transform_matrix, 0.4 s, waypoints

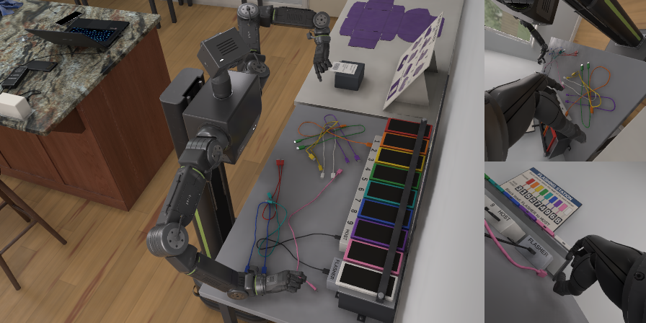R 451 -390 42, 82 24 -53, 48 23 85, 16, tips 14 19 91, 14 60 91, 5 37 62, -9 34 55, -18 33 50. L 268 467 215, 41 -2 -91, 13 99 4, 61, tips 13 11 103, 13 -89 104, 5 -37 63, -8 -34 56, -18 -33 50. Base. Camera 712 -1091 1370, -35 61 -71, 91 39 -11
right matrix: -0.322 0.478 0.817 0.451 0.944 0.233 0.236 -0.390 -0.077 0.847 -0.526 0.042; gripper: 0.016; thumb: 0.014 0.019 0.091; index: 0.014 0.060 0.091; middle: 0.005 0.037 0.062; ring: -0.009 0.034 0.055; little: -0.018 0.033 0.050
left matrix: -0.903 0.135 0.407 0.268 0.140 0.990 -0.018 0.467 -0.406 0.041 -0.913 0.215; gripper: 0.061; thumb: 0.013 0.011 0.103; index: 0.013 -0.089 0.104; middle: 0.005 -0.037 0.063; ring: -0.008 -0.034 0.056; little: -0.018 -0.033 0.050
base: 0.000 0.000 0.000

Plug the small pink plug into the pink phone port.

right matrix: -0.322 0.486 0.813 0.435 0.944 0.229 0.237 -0.395 -0.070 0.844 -0.532 0.057; thumb: 0.014 0.019 0.090; ring: -0.009 0.034 0.056
left thumb: 0.013 0.011 0.104; index: 0.012 -0.090 0.104; middle: 0.005 -0.037 0.064; ring: -0.009 -0.034 0.056; little: -0.017 -0.033 0.050
